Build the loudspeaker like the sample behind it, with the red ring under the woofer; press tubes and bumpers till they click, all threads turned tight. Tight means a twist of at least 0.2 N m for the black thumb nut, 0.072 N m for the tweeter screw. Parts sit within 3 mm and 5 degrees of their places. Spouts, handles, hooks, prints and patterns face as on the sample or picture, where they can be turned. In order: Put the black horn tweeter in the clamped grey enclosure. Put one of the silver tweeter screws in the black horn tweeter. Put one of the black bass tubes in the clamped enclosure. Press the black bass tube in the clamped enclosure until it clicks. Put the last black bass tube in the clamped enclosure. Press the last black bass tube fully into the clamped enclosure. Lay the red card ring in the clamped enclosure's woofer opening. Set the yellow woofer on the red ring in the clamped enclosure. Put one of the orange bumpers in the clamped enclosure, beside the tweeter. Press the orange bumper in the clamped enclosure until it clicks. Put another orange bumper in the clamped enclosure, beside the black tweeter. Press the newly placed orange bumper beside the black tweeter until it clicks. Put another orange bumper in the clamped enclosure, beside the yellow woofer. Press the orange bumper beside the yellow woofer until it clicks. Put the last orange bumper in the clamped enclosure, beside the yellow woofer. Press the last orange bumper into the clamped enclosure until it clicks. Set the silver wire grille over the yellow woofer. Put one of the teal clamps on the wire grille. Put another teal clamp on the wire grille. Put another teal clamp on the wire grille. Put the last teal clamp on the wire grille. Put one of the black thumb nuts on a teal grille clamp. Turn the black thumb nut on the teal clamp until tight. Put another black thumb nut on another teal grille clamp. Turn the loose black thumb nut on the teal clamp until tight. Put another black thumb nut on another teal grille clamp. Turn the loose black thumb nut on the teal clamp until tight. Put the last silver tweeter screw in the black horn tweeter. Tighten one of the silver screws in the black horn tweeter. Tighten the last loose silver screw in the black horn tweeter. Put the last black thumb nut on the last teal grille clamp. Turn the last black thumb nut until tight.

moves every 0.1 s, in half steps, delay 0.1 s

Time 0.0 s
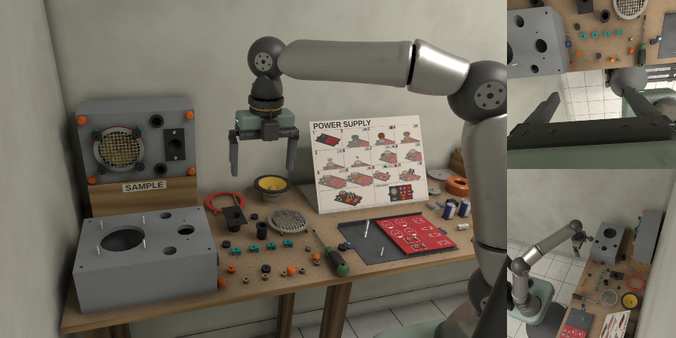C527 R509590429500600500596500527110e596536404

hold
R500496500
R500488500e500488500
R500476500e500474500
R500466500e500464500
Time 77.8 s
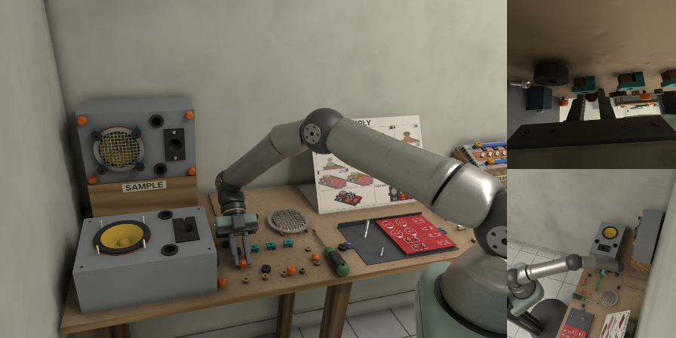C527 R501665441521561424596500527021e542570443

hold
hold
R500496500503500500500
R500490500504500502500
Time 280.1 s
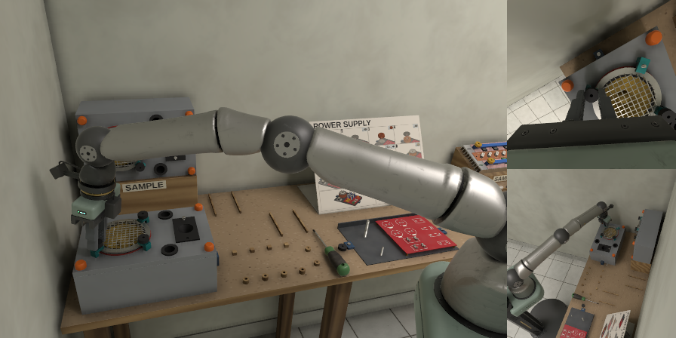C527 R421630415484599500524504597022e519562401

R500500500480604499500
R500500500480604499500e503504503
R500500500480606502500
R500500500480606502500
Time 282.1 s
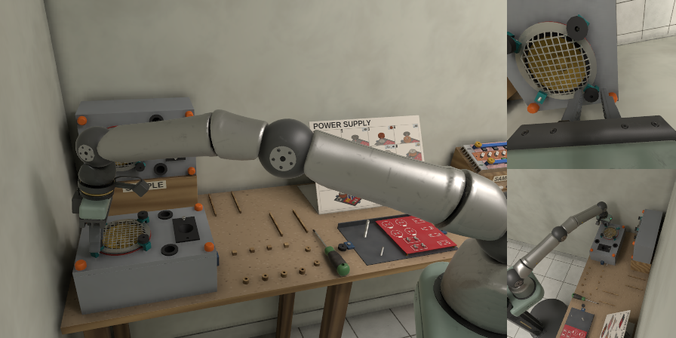C527 R421630415485599498529503404030e518561397

R500500500515396502500
R500500500515396502500e504502513
R500500500517396501500
R500500503517396503500
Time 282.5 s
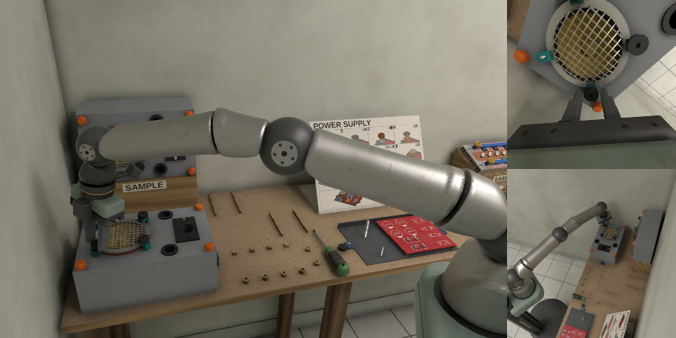C527 R421630415485599498593514465030e519562399

R500500500515398502500
R500498500517398501500
R499502499517396501500
R500500500515396502500
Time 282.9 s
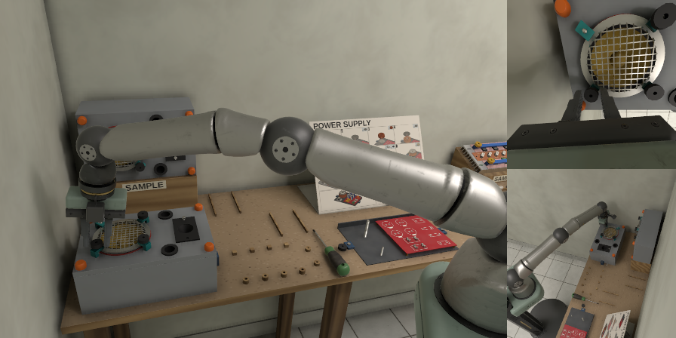C527 R421630415485599499589514544030e519562400

R501500501515396502500
R501500499515396502500
R500500500515396502500
R499500501517396501500
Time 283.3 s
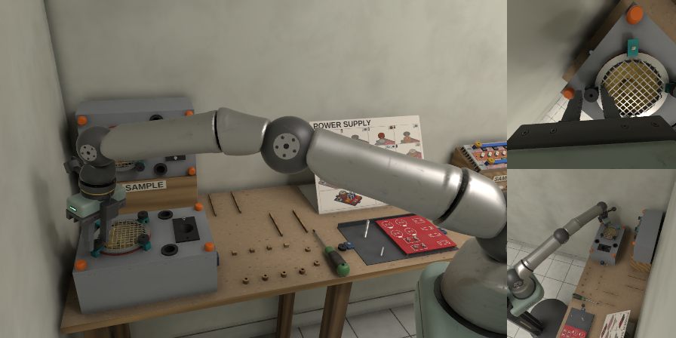C527 R421630415484599498529506596030e519562402

R500500500517396501500
R501502499515396502500
R501500501515398502500
R500500500515398502500e504504510
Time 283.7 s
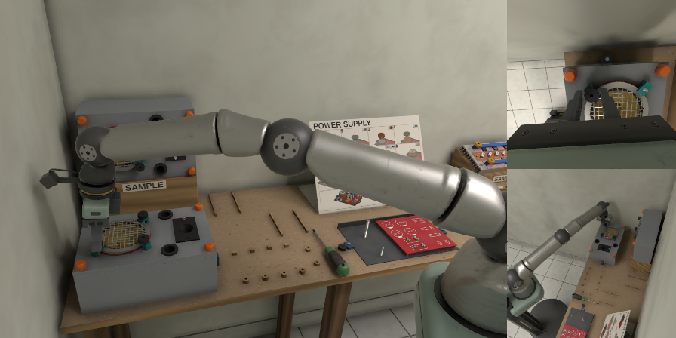C527 R421630415485599498451494587030e519563403

R499500499515396502500
R499500501517396503500
R499500499517396503500
R501500499517396501500
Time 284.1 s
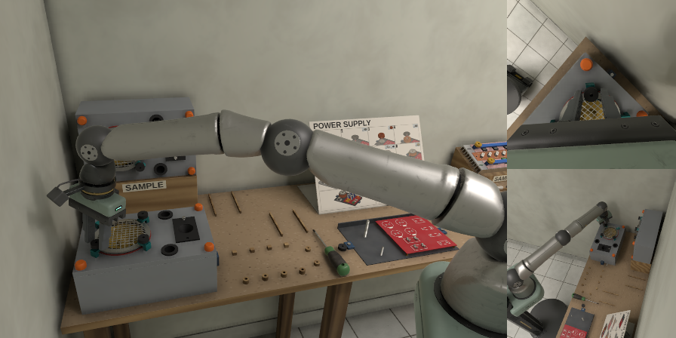C527 R421630415484599498407486534030e520564404

R500500500517396501500
R500500500515396502500
R500500500515396502500
R500502500515396502500
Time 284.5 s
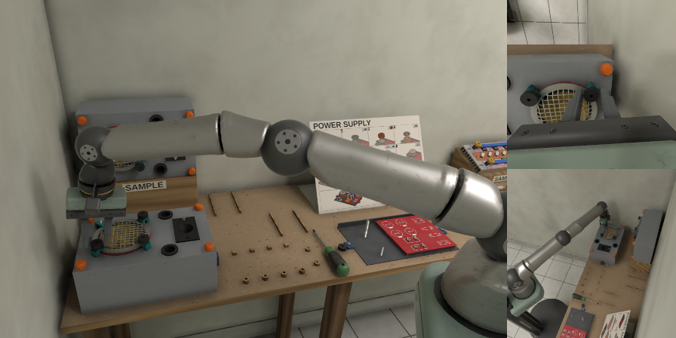C527 R421630415485599498417486446030e520565405

R500502500515398502500
R500500503515404502500
R500498500510440502500
hold
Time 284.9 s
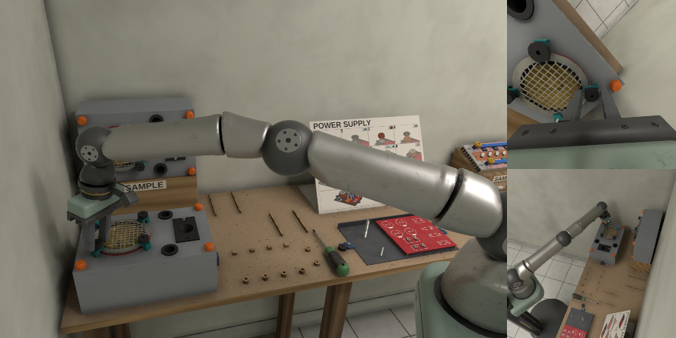C527 R421630415485599499475495403030e520565406

hold
hold
R500500500500500500470
hold
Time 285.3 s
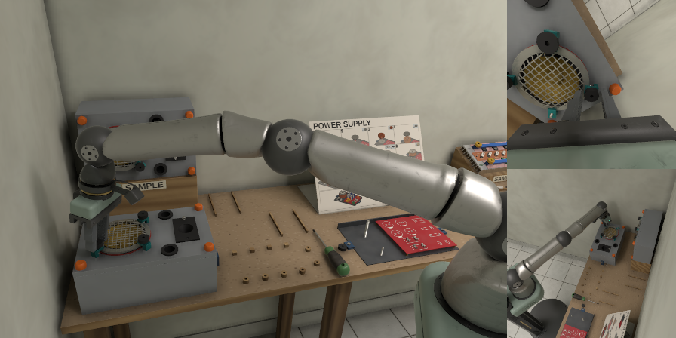C527 R421630415485599498478495403030e520565406

hold
hold
R500500500500508500500
R500500500493544498500e501506501
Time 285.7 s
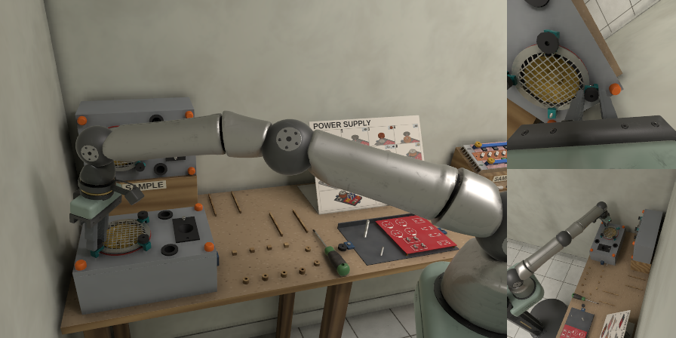C527 R421630415485599499476495403024e520565406

R500500500486584500500
R500500500483602499500
R500500500482604501500
R500502500482604501500
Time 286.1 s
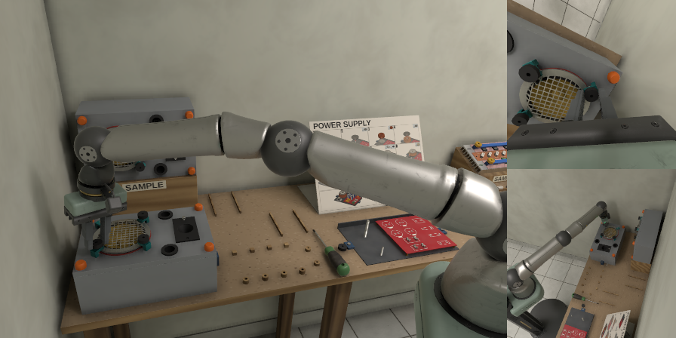C527 R421630415485599500418488444024e520565405

R500502500482604501500
R500502500482604501500
R500502500482604501500
R500502500483604499500
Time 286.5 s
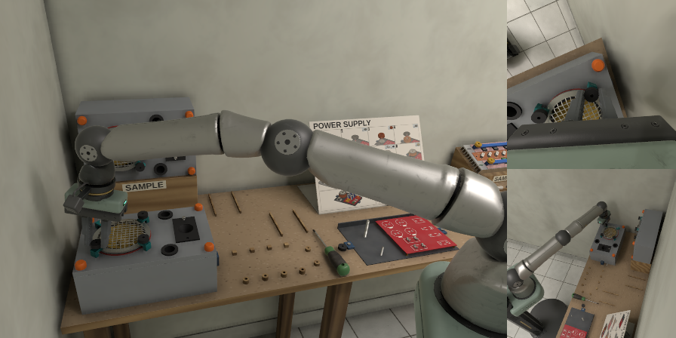C527 R421630415484599498404485522024e520564404

R500502500485604498500
R500502500485604498500
R500502500482604498500
R500504500482602498500
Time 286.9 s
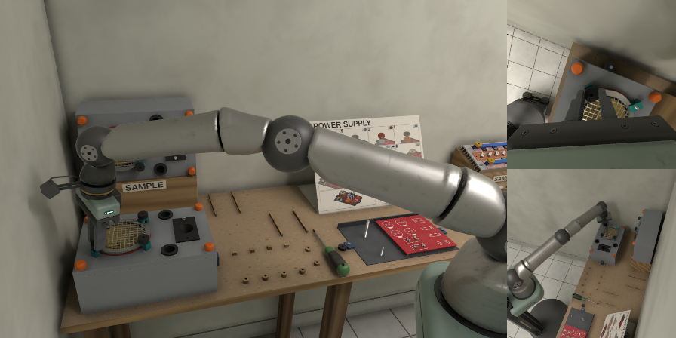C527 R421630415484599499449493586023e520562403

R500504500483602497500
R500504500482604498500
R500502500482606498500e503502500
R500502500482604498500
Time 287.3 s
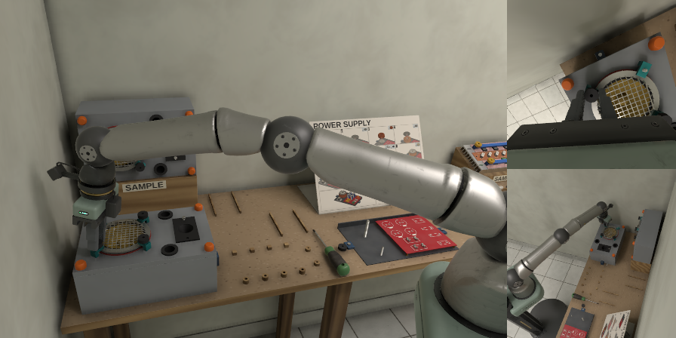C527 R421630415485599499527505596023e519562402

R500502500480604499500
R500502500482604501500
R500502500482604501500
R500502500483604499500
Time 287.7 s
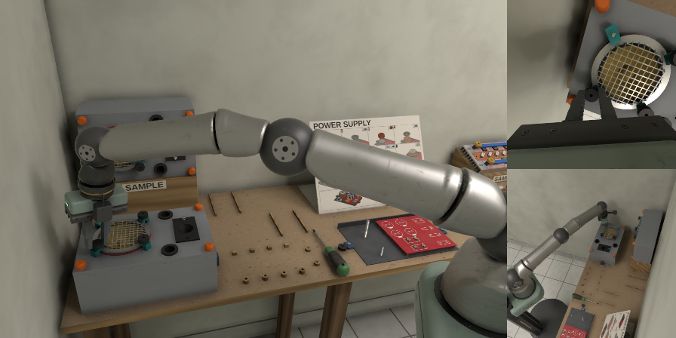C527 R421630415485599499582513555023e519563401

R500502500483604499500
R500502500483604499500
R500502500483604499500
R500504500483604499500
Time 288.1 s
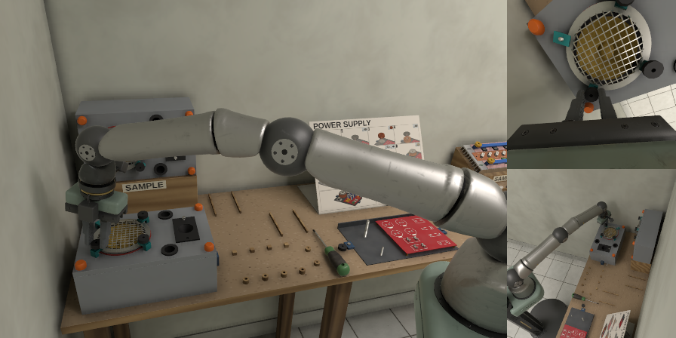C527 R421630415485599499594514468023e519562399

R500504500483604499500
R500504500485604498500
R500504500483604497500
R500504500482604498500
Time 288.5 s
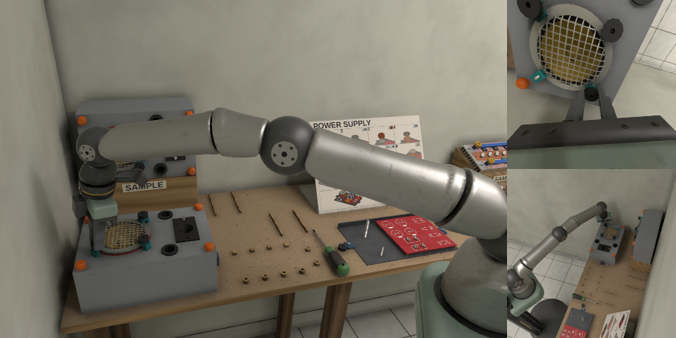C527 R421630415484599499541505409022e518561397

R500504500485596498510
R500502500490560498508
hold
hold
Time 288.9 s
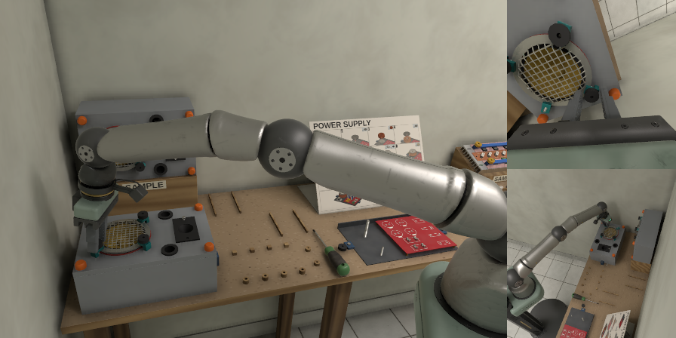C527 R421631415485599498495498400030e518561396

hold
hold
R500500500507456502500
R500500500515412502500e502498514
R500500500515398502500
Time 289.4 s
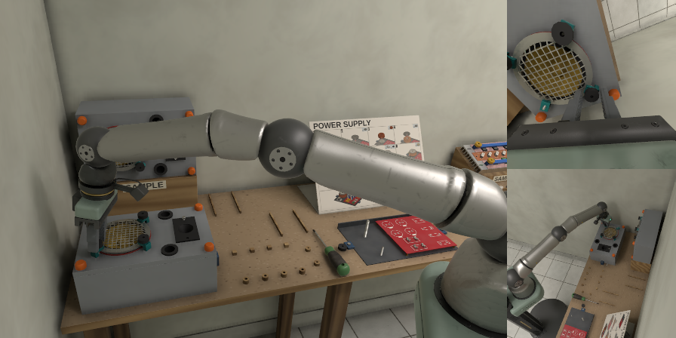C527 R421631415484599498510500400030e518561396

R500500500515396502500
R500500500517396501500
R500500500517396501500
R500502500515396502500
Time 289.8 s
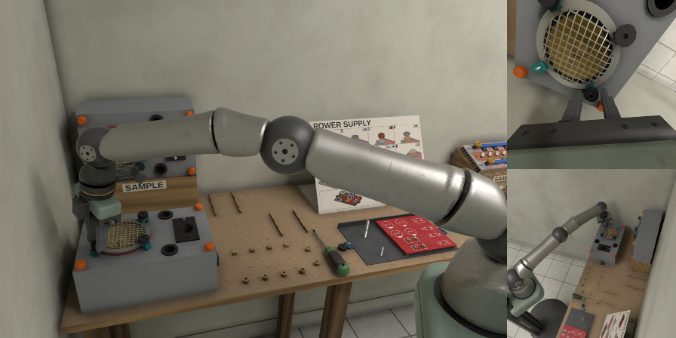C527 R421631415485599499584512446030e519562399

R500498500515396502500
R500498500515396502500
R500502500515396502500
R500500500517396501500
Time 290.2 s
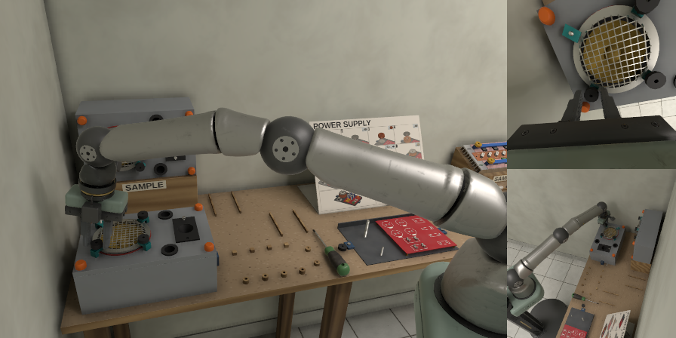C527 R421631415484599498596516525030e519562401

R500500500517398501500
R499500499515398502500
R500500500515396502500
R500502500515396502500
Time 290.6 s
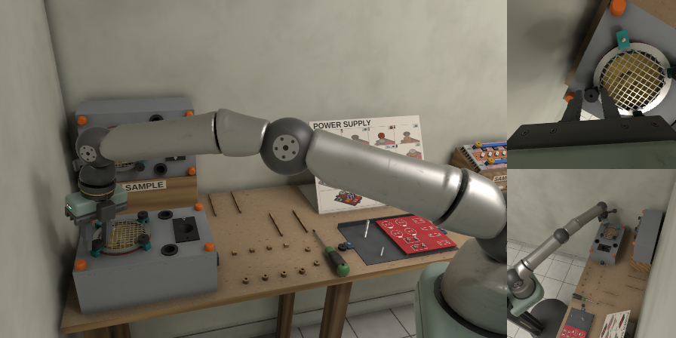C527 R421630415484599498548509587030e519563402

R500502500515396502500
R501500501517396501500
R500500500518396502500
R499500499515396502500
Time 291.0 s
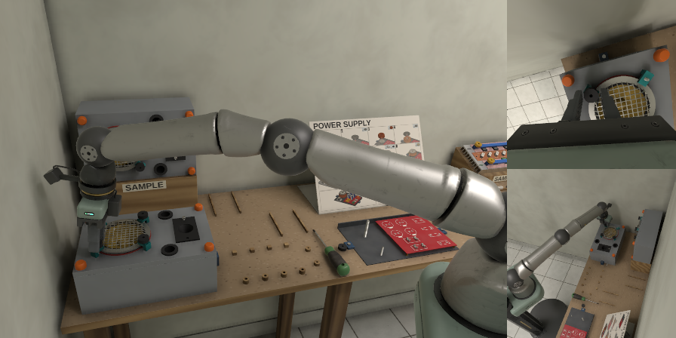C527 R421631415485599498480499598030e519564402

R500498500515396502500
R501500501515396502500
R500500500515398502500
R500502500517398503500
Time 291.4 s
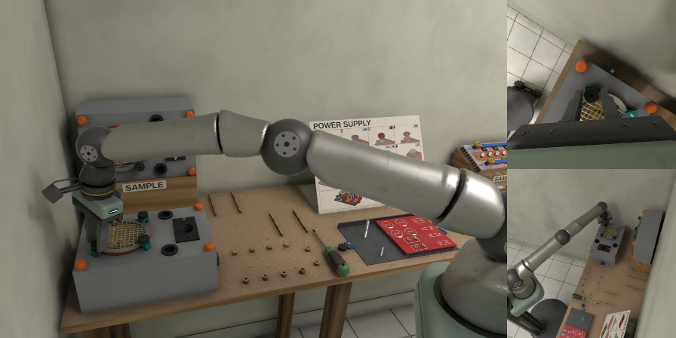C527 R421631415485599498411487544030e519565404

R500500500517396503500
R500498500517396501500e503510509
R500500500517396501500
R499502501515396502500
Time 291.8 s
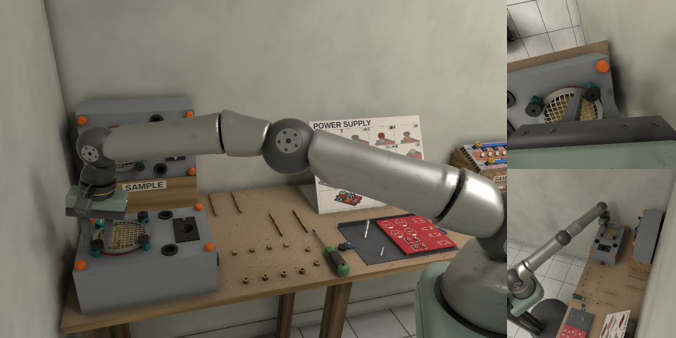C527 R421630415485599498405485474030e520565405

R500500500515396502500
R500500497515398502500
R500500500515404502500
R500500500510440502500
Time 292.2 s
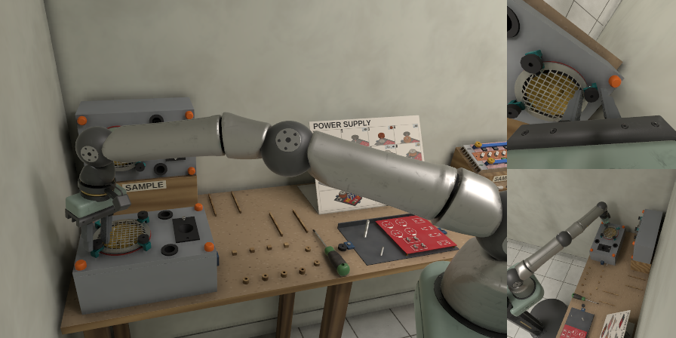C527 R421631415485599498461492408030e520566406

hold
R500498500500498500500
hold
R500500500
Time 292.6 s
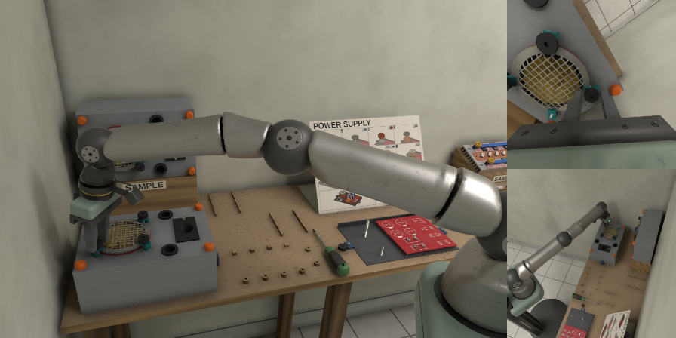C527 R421631415485599499478495403030e520565407

R499500501500500500470
hold
R500502500
hold
